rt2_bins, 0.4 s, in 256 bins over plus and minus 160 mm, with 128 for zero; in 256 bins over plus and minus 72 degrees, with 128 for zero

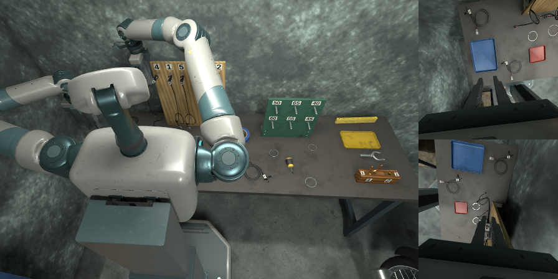R 637 154 385, 2 -9 -100, 100 -1 2, 14. L 404 387 308, 0 0 -100, 0 -100 0, 30. Base. Camera -282 -230 1131, 60 7 -80, 6 -100 -5

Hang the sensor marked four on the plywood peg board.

0 128 128 129 128 128 128 197 139 131 121 128 130 115 143 128 128 128
